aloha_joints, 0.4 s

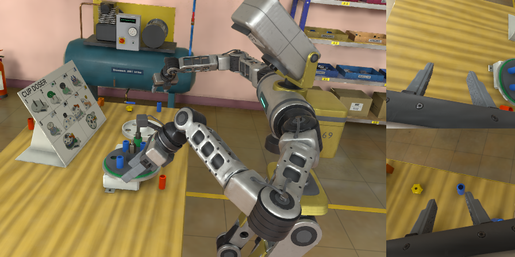R joints 78 77 -86 85 -132 72 81, 476 -612 142, 28 -58 -77, -90 -44 0, 51. L joints 68 69 -57 127 -121 78 51, 479 260 241, 67 -6 -74, -9 -100 0, 60. Torso joints 424. Base. Camera 363 1054 761, -4 -90 -44, -100 0 9
[1.191, 1.196, -0.993, 2.218, -2.114, 1.357, 0.886, 0.55, 1.363, 1.352, -1.503, 1.481, -2.299, 1.260, 1.405, 0.46, 0.424, 0.000, 0.000, 0.000]

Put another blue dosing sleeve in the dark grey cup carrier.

[1.192, 1.197, -0.992, 2.218, -2.111, 1.359, 0.886, 0.55, 1.351, 1.280, -1.630, 1.237, -2.268, 1.107, 1.452, 0.46, 0.424, 0.000, 0.000, 0.000]
